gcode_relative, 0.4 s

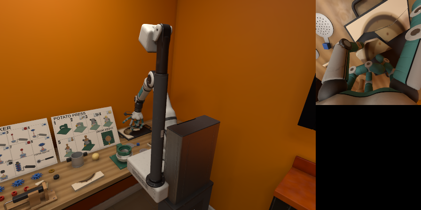R 601 -99 74, 3 13 -99, 23 -97 -12, 47, tips 0 -31 147, 112 -37 129, 17 25 147, -18 29 148, 20 7 93. Base. Camera -554 590 767, 74 -59 -34, -61 -79 5

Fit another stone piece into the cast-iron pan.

G91 G1 X-0.8 Y11.5 Z-22.7 A0.8 B2.3 C-2.4 S32.1
